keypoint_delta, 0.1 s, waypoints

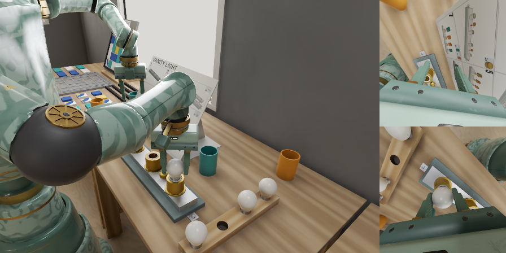R -28 394 498, 0 100 0, -100 0 2, 45. L -213 348 890, 1 100 0, 99 -1 12, 61. Base. Camera 1298, 1 48 88, 100 -2 0

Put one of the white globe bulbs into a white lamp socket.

R499502500485499467516499533 L501500500499501498499500498 B500500500
